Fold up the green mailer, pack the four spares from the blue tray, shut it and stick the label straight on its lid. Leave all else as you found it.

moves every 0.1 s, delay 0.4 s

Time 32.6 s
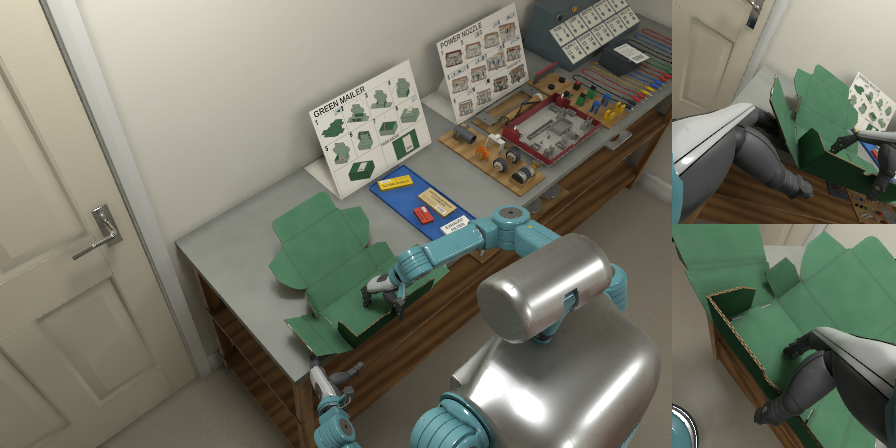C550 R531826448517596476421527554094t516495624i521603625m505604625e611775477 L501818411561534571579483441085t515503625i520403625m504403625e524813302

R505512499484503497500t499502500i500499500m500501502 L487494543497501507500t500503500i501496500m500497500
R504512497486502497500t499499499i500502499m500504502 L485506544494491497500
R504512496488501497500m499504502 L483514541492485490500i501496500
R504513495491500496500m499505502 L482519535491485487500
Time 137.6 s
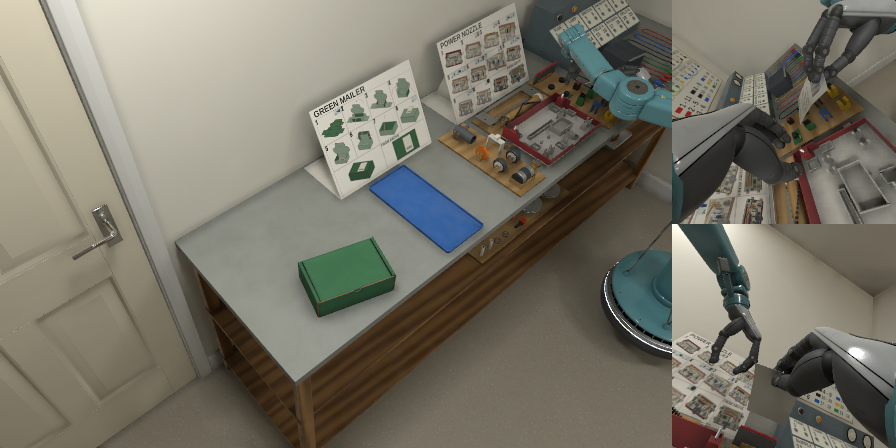C550 R732785648425536556484409538000t516541624i521551625m504552625e829787657 L698787653500600500438500422035t515478625i521429626m504428625e704746569

B498529500
B498533500
B498537500
B498541501
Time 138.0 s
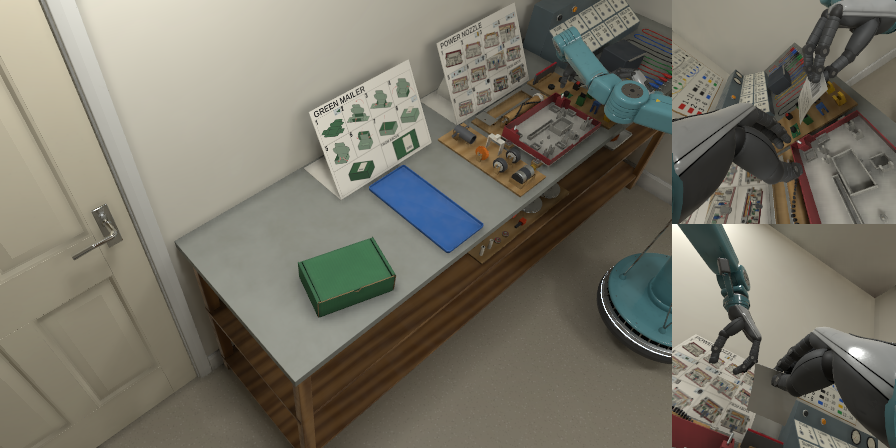C550 R725785643425536556484409538000t516541624i521551625m504552625e822787652 L692787647500600500438500422035t515478625i521429626m504428625e697746563

B498545501
B498548500
B498551500
B498554500
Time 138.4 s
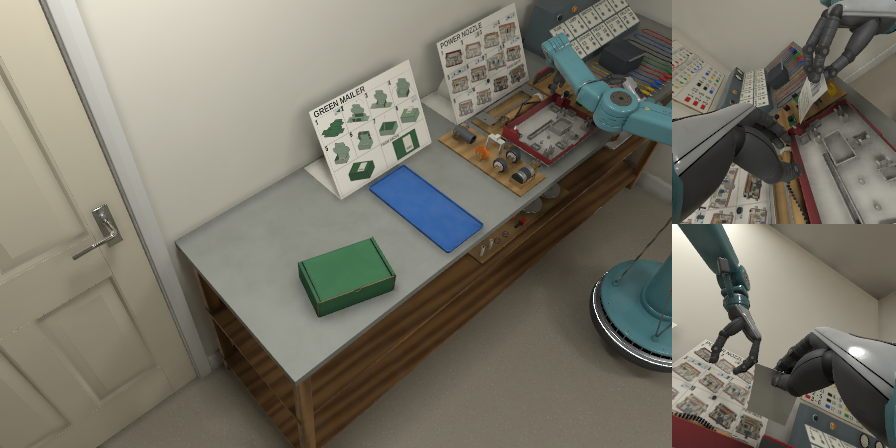C550 R714785633425536556484409538000t516541624i521551625m504552625e809787641 L680787638500600500438500422035t515478625i521429626m504428625e685746553

B497557500
B497560500
B497563500
B497565500
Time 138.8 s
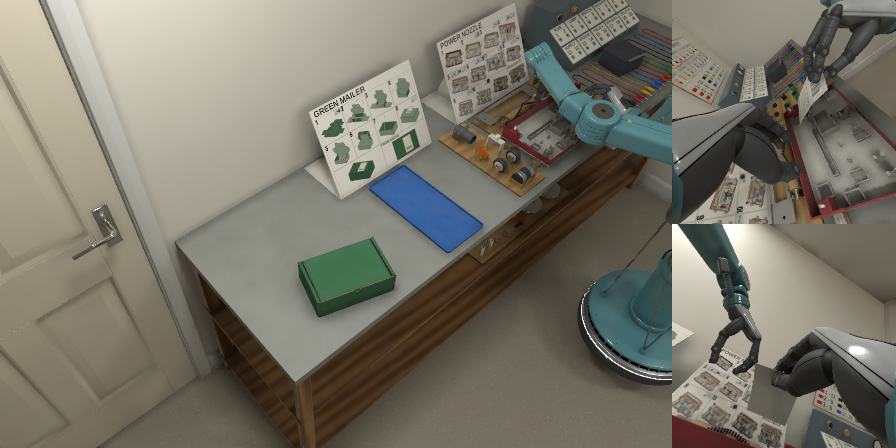C550 R697785619425536555484409538000t516541624i521551625m504552625e791787627 L663787624500600500438500422035t515478625i521429626m504428625e667746539

B497566501
B496568501
B496570500
B497571500
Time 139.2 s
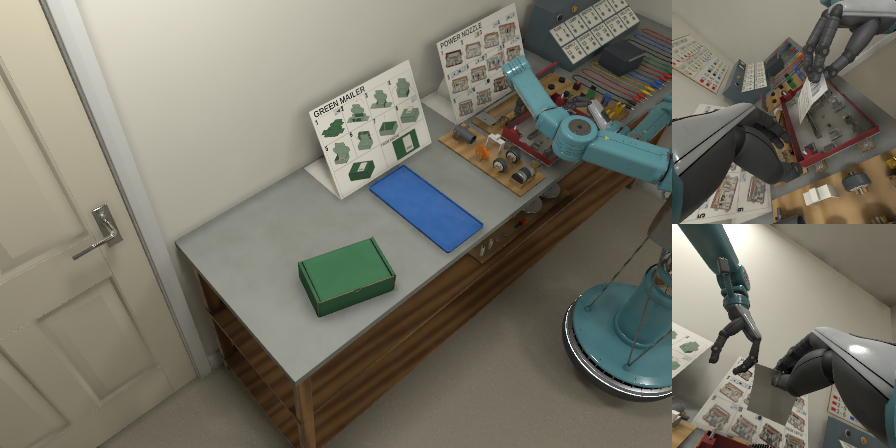C550 R676785602425536555484409538000t516541624i521551625m504552625e770787610 L642787607500600500438500422035t515478625i521429626m504428625e646746521

B497572500
B496574500
Rt502510497 B496574500
R500500499 B496574501
